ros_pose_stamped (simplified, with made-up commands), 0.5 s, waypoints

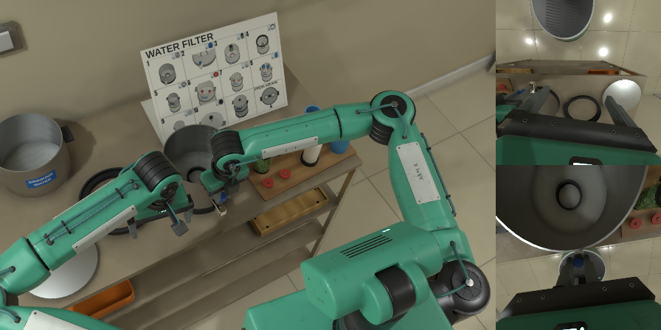R 538 42 138, 1 0 -100, 17 -99 0, 21. L 448 225 257, 0 0 -100, 0 100 0, 110. Base. Camera -99 349 1374, 48 -27 -84, -36 -93 10
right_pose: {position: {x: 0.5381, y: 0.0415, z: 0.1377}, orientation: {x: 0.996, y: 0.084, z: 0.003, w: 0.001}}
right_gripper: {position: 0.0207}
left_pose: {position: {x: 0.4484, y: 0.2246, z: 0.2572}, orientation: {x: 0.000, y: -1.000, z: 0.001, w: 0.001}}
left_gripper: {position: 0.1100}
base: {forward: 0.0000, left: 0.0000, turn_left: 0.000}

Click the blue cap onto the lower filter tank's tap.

right_pose: {position: {x: 0.5378, y: 0.0414, z: 0.1334}, orientation: {x: 0.997, y: 0.081, z: 0.003, w: 0.003}}
right_gripper: {position: 0.0007}
left_pose: {position: {x: 0.4478, y: 0.2248, z: 0.2569}, orientation: {x: 0.000, y: -1.000, z: 0.000, w: 0.001}}
